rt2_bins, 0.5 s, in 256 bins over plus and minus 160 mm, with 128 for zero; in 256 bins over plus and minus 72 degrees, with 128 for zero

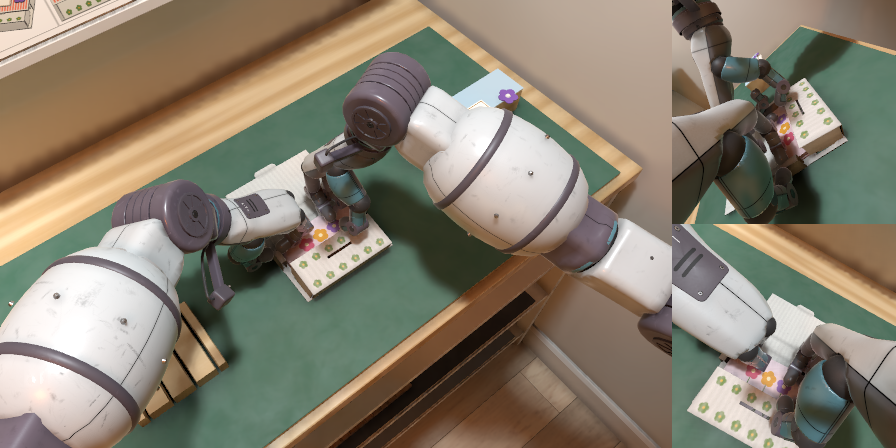R 681 -93 835, -38 13 -91, 92 3 -38, 5, tips 24 40 133, 26 77 135, 9 54 93. L 716 8 822, 15 -5 -99, -3 100 -5, 0, tips 27 -43 132, 30 -68 134, 9 -55 79. Base. Camera 301 190 1579, 44 -31 -84, -61 -79 -2

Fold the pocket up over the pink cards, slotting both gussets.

0 133 127 127 128 128 128 231 128 127 129 128 128 128 128 128 128 128 128 128 128 128 128 255 128 128 128 128 128 128 128 128 128 128 128 128
